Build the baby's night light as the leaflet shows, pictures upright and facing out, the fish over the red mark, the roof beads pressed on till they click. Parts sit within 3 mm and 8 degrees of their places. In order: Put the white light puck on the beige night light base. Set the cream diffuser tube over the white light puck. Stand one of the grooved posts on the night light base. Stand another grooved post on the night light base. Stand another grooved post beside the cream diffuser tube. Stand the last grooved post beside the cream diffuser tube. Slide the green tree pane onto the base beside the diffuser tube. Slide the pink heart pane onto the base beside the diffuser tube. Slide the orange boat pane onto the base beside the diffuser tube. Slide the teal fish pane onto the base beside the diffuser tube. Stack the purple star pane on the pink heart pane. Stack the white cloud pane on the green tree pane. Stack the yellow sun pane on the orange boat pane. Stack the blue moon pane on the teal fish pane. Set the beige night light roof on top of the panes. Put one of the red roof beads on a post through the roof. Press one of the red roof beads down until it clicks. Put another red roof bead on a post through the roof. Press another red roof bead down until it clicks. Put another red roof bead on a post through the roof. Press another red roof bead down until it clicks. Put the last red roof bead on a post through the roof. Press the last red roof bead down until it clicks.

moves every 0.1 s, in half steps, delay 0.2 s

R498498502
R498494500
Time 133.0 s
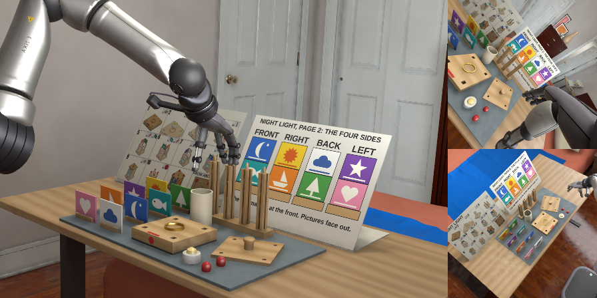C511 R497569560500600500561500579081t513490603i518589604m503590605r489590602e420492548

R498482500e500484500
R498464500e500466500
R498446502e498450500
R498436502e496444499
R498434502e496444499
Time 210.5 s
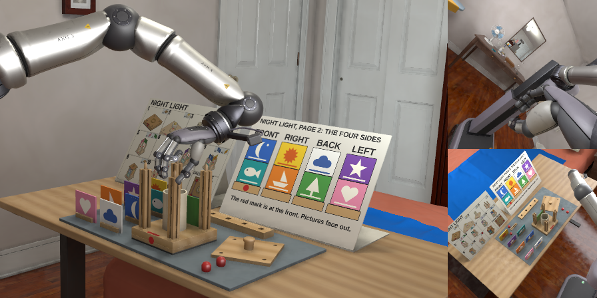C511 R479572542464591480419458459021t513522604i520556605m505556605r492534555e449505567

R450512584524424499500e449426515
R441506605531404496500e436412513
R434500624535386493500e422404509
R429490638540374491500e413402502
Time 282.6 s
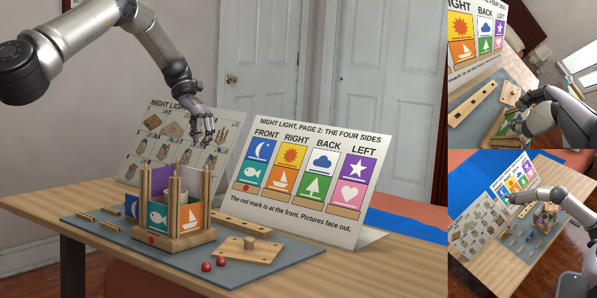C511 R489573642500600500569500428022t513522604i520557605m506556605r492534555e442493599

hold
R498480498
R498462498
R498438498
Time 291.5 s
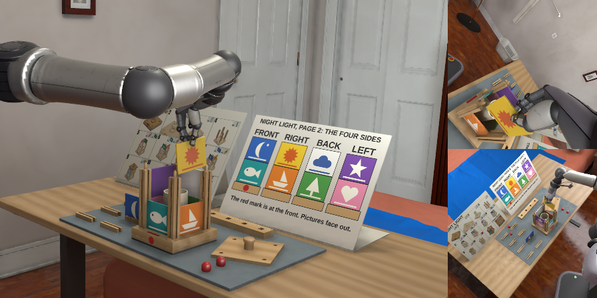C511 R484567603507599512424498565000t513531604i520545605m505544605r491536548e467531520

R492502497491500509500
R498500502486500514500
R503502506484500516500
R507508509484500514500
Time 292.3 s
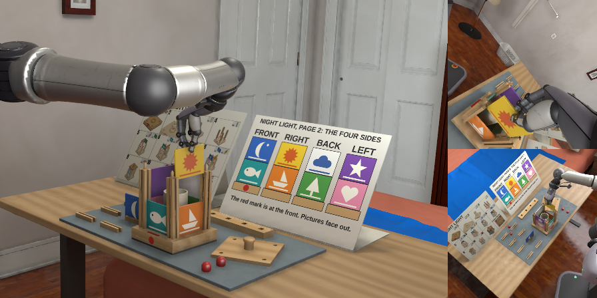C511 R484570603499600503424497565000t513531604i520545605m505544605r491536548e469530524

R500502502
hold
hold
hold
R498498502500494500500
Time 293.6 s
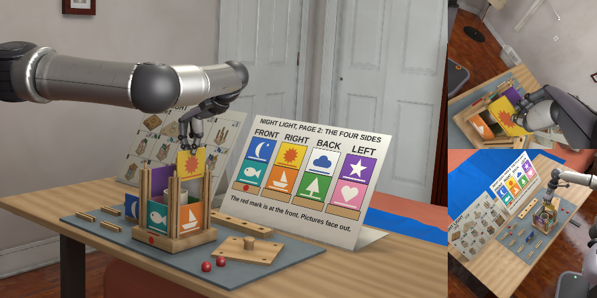C511 R484572604498600501422497562000t513531604i520545605m505544605r491536548e470529527

hold
R498514500
R500532502500498502500
R500550500
R498558502t499507497
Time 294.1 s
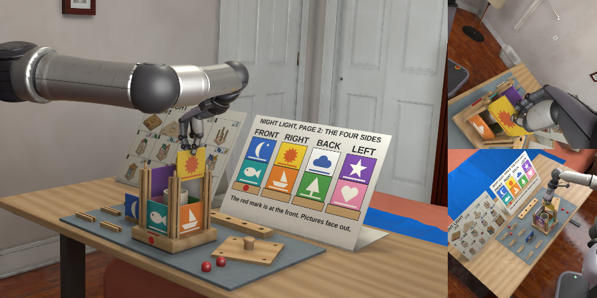C511 R485573604498600502422497563000t513531604i520545605m505544605r491536548e470529527

R498556500
R498548500
R498536500
R498526500
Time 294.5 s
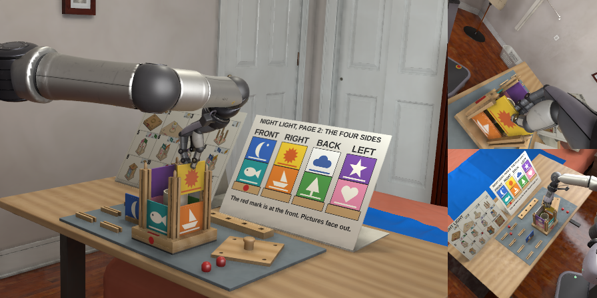C511 R485581604496600501422496562000t513531604i520545605m505544605r491536548e471529528

R498514502
hold
R498502500
hold
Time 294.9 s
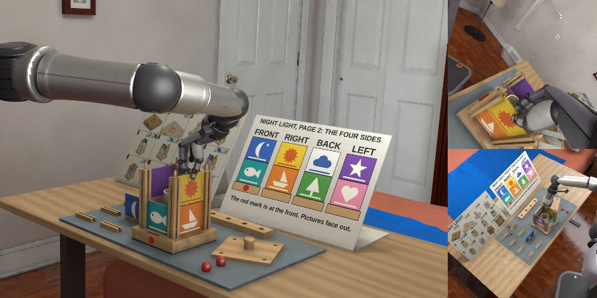C511 R485586604497600501422496562000t513531604i520545605m505544605r491536548e471529529

hold
hold
R498496502t500503499i500499500m500498499
R498494502t501500500i500500501m500500501
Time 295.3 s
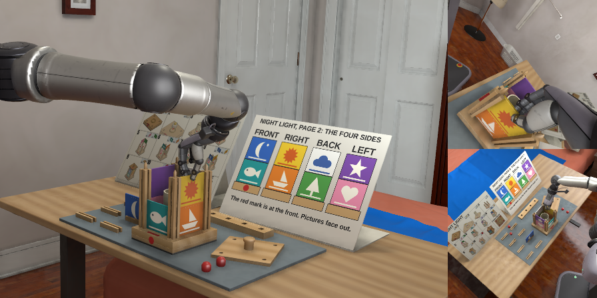C511 R485587604497600501422496562000t513531604i520545605m505544605r491536548e471529529

R498492502t500499500i500501500m500502500
R498490500t500497500i500503500m500503500
R498476500t499496500i500505500m500504500
R495460503500504500500t500492500i500510500m500510500r500499502
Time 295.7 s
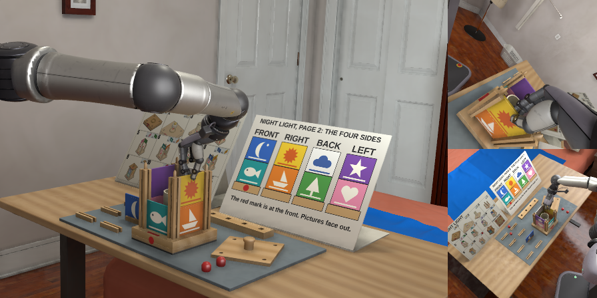C511 R485586604497600501422496562003t513530604i520546606m506545605r491536548e471529529

R481444520500516498500t500495500r500499504
R464438540500534498500r500499505
R443456561498554498500m500503500r501499504
R429478577498570500500r501499504
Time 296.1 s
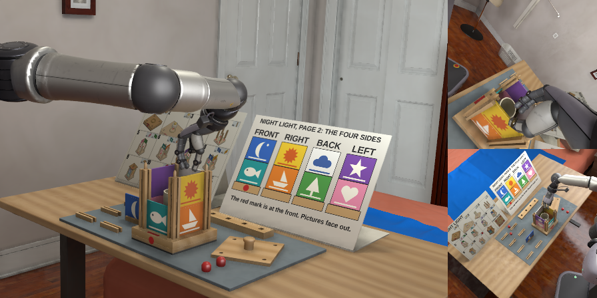C511 R484580606497600502425497566019t513523604i520555606m506554605r491535551e471529528

R417498588498580500500
R413508593500584500500
R412514595502586500500
R413520593502588500500
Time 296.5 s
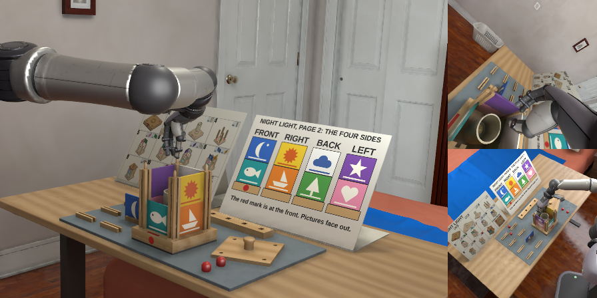C511 R471577620499600500461500592021t513523604i520556606m506556605r492534555e470529527

R417532588502588500500
R422548582502588500500
R434568572500588500500
R443584563502588498500
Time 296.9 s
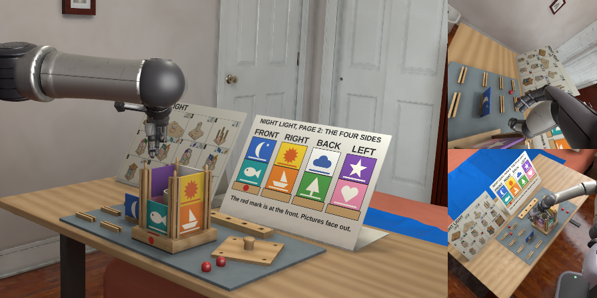C511 R459581632500600499503501600021t513523604i520556606m506556605r492534555e473528534

R457600547502582498500e497528627
R471606532502574498500e491540610
R483596518502558500500e486542585
R491572509500540500500e488532557
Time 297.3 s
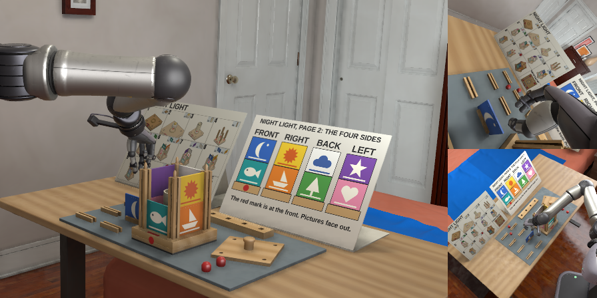C511 R450597642500600499553501585021t513523604i520556606m506556605r492534555e474530560

R494544501500522500500
hold
hold
hold
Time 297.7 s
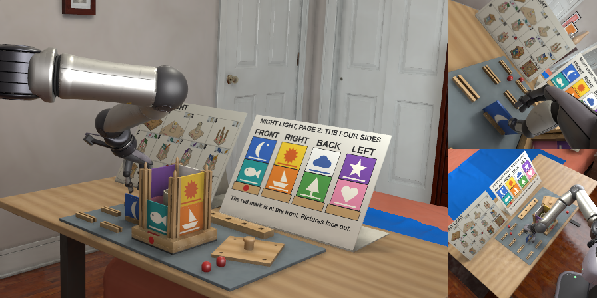C511 R449606643500600499568501574021t513523604i520556606m506556605r492534555e472534567

hold
R500510500t500504501i500494500m500495500
R500520498500500498500
R500528498t500504500i500493499m500495500
R500526498t500506500i500493500m500495500
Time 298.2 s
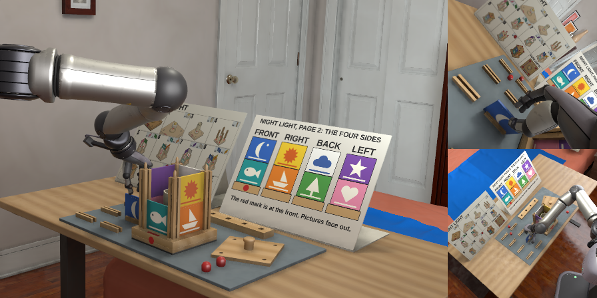C511 R449608643500600500568500573014t513525605i520552606m506553605r492534555e472534567

R500518500i500494500m500495500
Rt500505500i500494500m500494500
Rt500506500m500494500
Rt500503499i499497499m500499499
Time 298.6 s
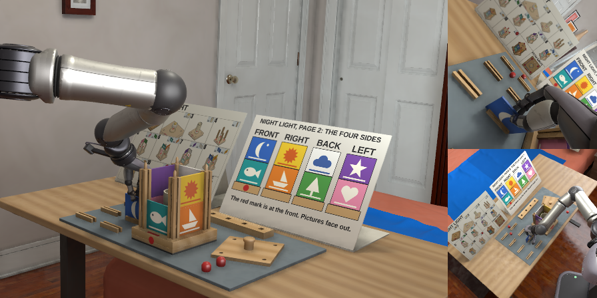C511 R450611643500600500568500573003t513530605i520545606m506547606r492534555e472536568

Rt500507497i498495498m499499498r500500499
Rt501508497m499498498r500500497
Rt501509497i499494498m500497499
Rr500500498
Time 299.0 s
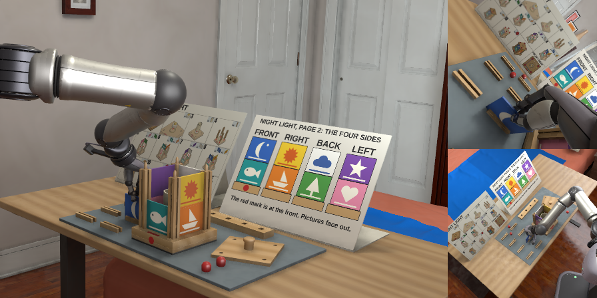C511 R450612643500600500568500573000t513532605i520544606m505545605r492534554e472536568

Rr500500498
hold
R498490500r500500498
R498472500
R498450500r500501498
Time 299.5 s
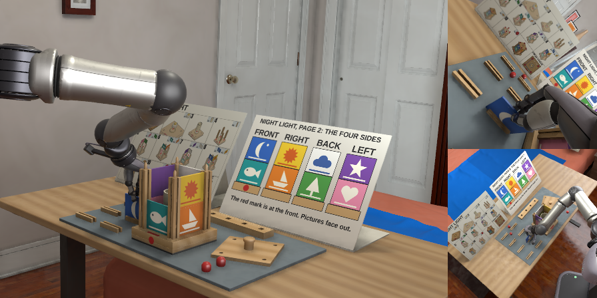C511 R450611643500600500568500573000t513532605i521544606m506545605r492534551e472536568

R498428500
R501404496
R501382490
R506364483r499501499
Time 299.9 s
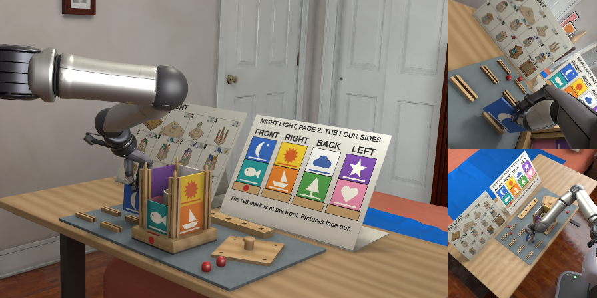C511 R450603643500600500568500573000t513532605i521543606m506545605r492535549e472533567

R510354471
R518356454
R525364435
R536380416
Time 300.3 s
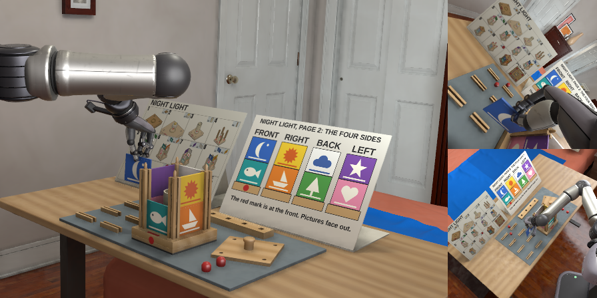C511 R451582640500600500568500573000t513532605i521543606m506545605r491536548e474527560

R545402395
R551422382
R556436372
R551462380e452540362
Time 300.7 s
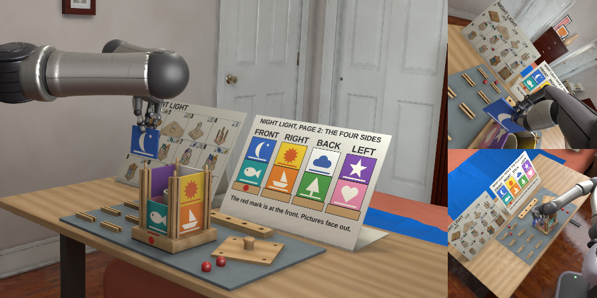C511 R459561624500600500568500573000t513532605i521543606m506545605r491536548e473526537

R544494397
R530524425498500498500
R518540460
R506538485
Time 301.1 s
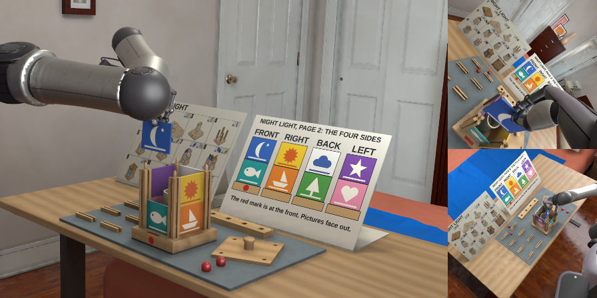C511 R467558606500600500568500574000t513532605i521543606m506545605r491536548e466532516

R500526498
hold
hold
R498500500
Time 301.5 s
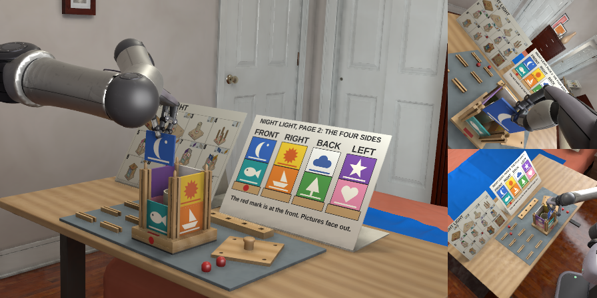C511 R468563604501600500568500574000t513532605i521543606m506545605r491536548e463533513

hold
R500496502
R498480502t503509498
R498460502
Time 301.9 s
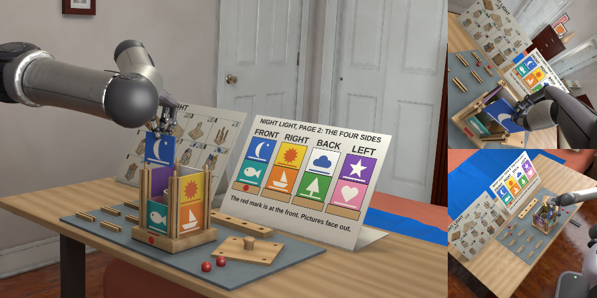C511 R468563604501600500568500574000t513532605i521543606m506545605r491536548e463533513

R498450502
R500448502
R500464502
hold
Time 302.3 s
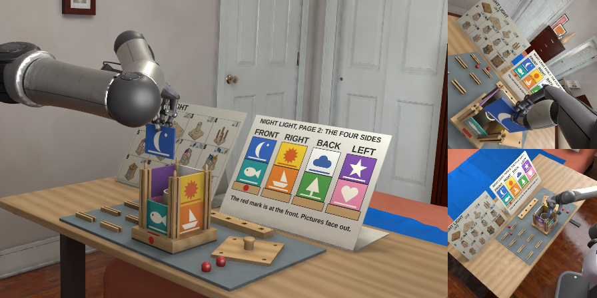C511 R468558604501600500568500574000t513532605i521544606m506545605r491536548e464533514

hold
hold
hold
B496502500
B487506499
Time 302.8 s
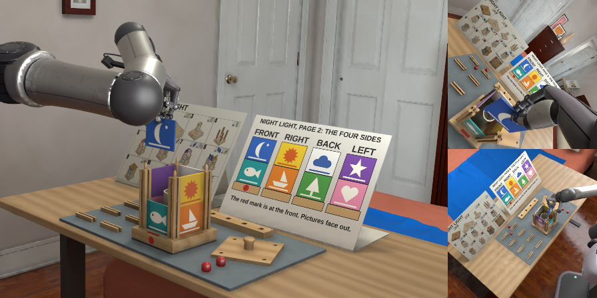C511 R468554604501600500568500574000t513532605i521544606m506545605r491536548e465532515

B478510497
R491494493 B478511497
B487506499
hold
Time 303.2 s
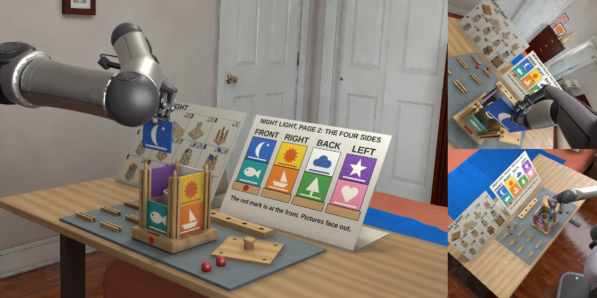C511 R464554599501600499568500573000t513532605i521544606m506545605r491536548e459532509

hold
hold
hold
hold
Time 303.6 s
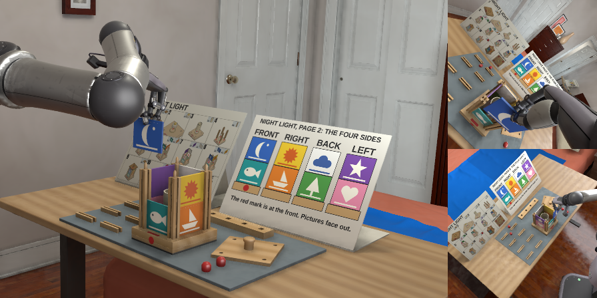C511 R463555597501600499568500573000t513532605i521544606m506545605r491536548e459533508

hold
hold
hold
hold
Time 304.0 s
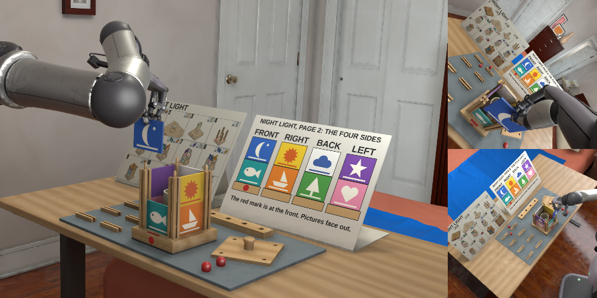C511 R462554597501600500568500573000t513532605i521544606m506545605r491536548e459533508

hold
R499486504500502498500
R505478511502504498500
R517488525503510496500
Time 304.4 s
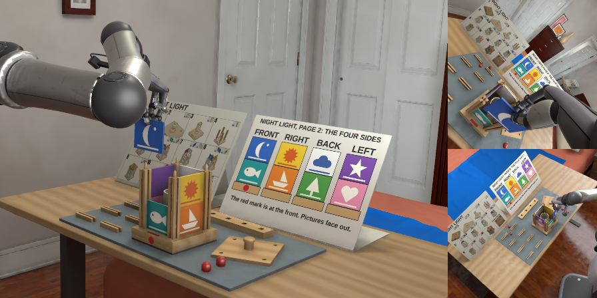C511 R462554597501600500568500573000t513532605i521544606m506545605r491536548e459532508

R525508536505514495500
R525522538505516493500
R520522533505514493500
R511514520
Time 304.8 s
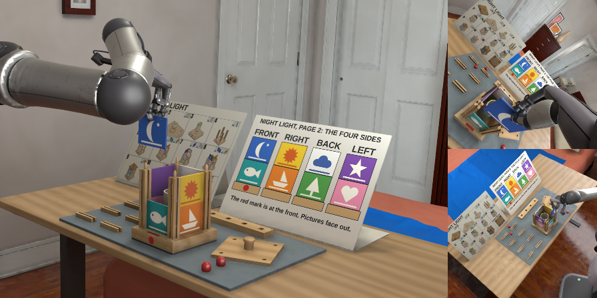C511 R465553600503600501571498570000t513532605i521544606m506545605r491536548e461531511

hold
hold
hold
R498514502
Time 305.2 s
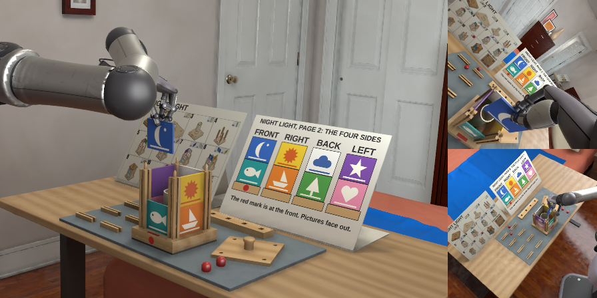C511 R468556604506600503575494566000t513532605i521544606m506545605r491536548e462530514

R498530502
R498542502
R498540500
R498528500
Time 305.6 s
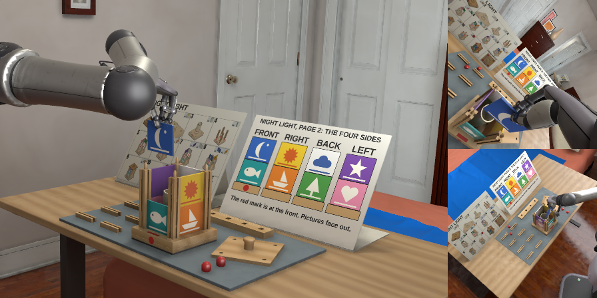C511 R468558604506600503575494565000t513532605i521544606m506545605r491536548e462530514

hold
hold
hold
hold
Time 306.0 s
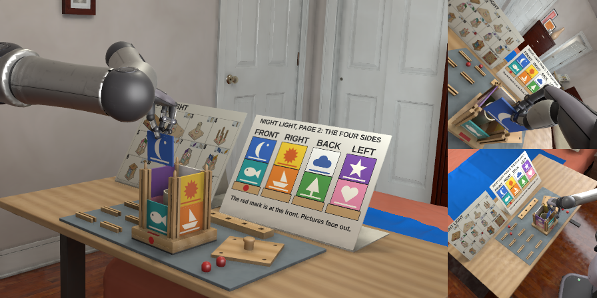C511 R468563604506600503575494566000t513532605i521544606m506545605r491536548e461531513

R505512497506498513500
R509524493513496524500
R511530491519498527500
R509526491517498521500
R507516493509500509500
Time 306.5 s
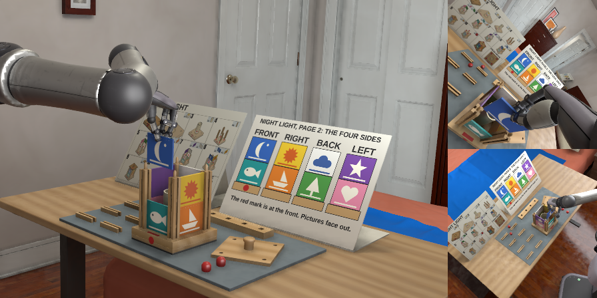C511 R468565603500600505575496566000t513532605i521544606m506545605r491536548e460531510

R505508495500500500500
R502502498491500491500
R498502502486500486500
R493504507484500484500
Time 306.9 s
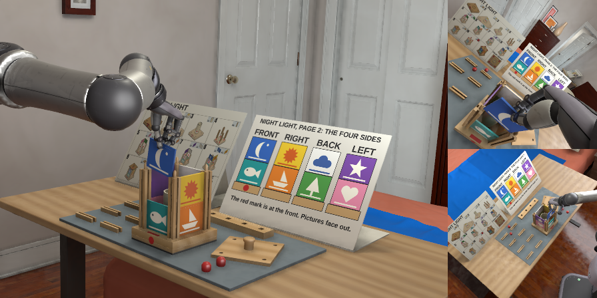C511 R470568602492599512575498566000t513532605i521544606m506545605r491536548e457533506

R489506509486500486500
R486512512489500488500
R486516512493500493500
R491514509t502509496i498494497m499498499
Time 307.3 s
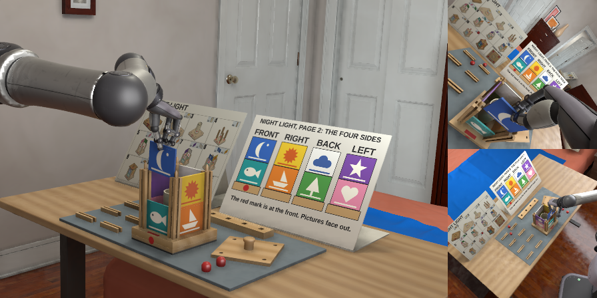C511 R469569602501600503575497566000t513532605i521544606m506545605r491536548e460531510

R493508505
hold
hold
hold
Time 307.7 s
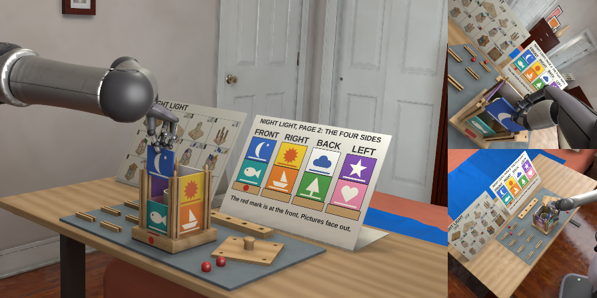C511 R468572604503600501575497567000t513532604i520544605m505546605r491536548e461531512

R496514501499500496500
R495530503497500494500
R494548501497500494500
R496558501
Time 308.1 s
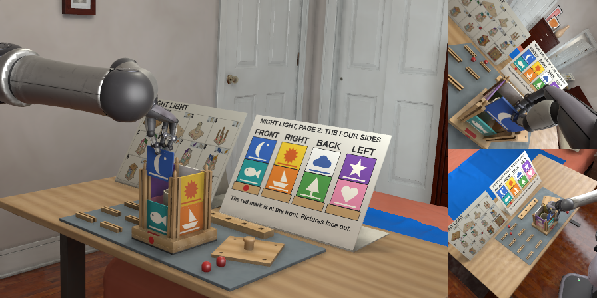C511 R468574604505600500575496567000t513532604i520544605m505546605r491536548e461531513

R496558501
R498550500
R498538500
R498528500
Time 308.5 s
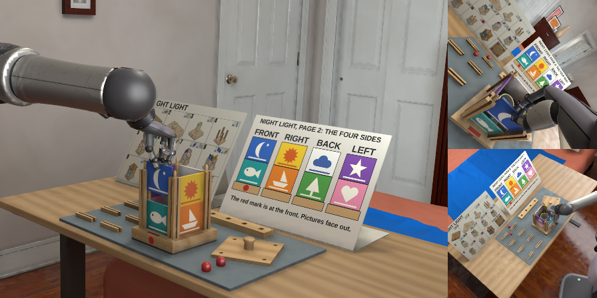C511 R468582604506600500574496567000t513532604i520544605m505546605r491536548e462531514

R498516502
hold
hold
hold
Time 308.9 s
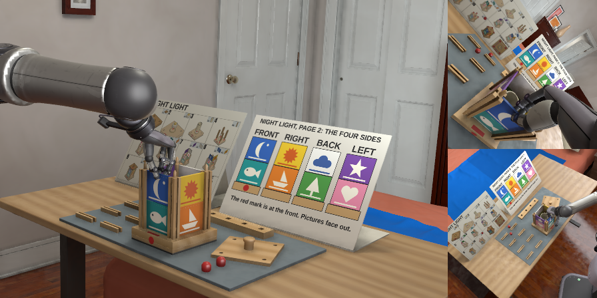C511 R468587604506600500575495567000t513532604i520544605m505546605r491536548e462531515

hold
Rt501504499i499497499m500499499
R498494500t500499500i500499500m500499500
Rt500499500i500502500m500502500
R500488500t500498500i500503500m500503500
R500474502t500497500i500505500m500504500
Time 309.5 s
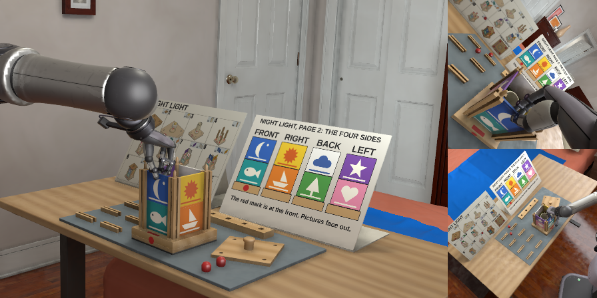C511 R468586604506600500575495567003t513530605i521544606m505546606r491536548e462531514

R506454501t500492500i500510500m500508500r500499502
R529434498500492500500t500485500i500514500m500515500r500499504
R560426492500482502500t500482500i500519500m500518500r500499505
R603446486500470502500t500487500r500499504
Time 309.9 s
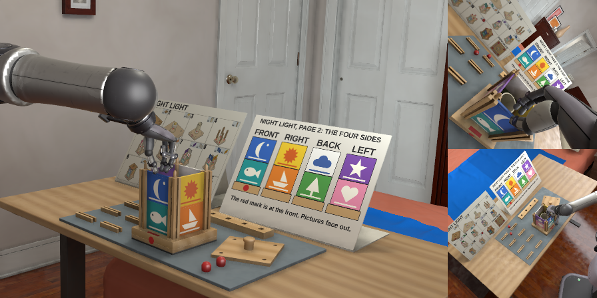C511 R469580604506600500574496567020t513522605i521555606m505556605r491535550e461531513

R634480480499460504500r501499503
R652514479499456504500i499503500
R656538479499454504500r500500501
R650562480500458502500r500500501
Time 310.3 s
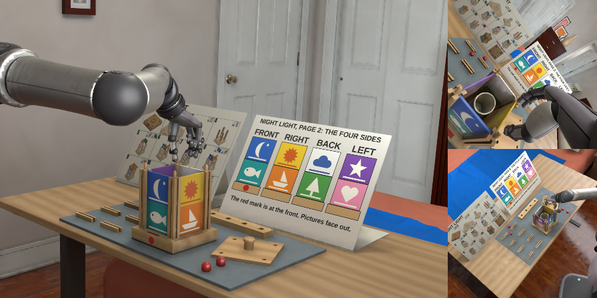C511 R488575601503600500559498580046t513510605i520569606m505569605r492534554e459532508

R638584483500460502500
R615610484500468502500
R591630486500474500500
R562638490500482498500
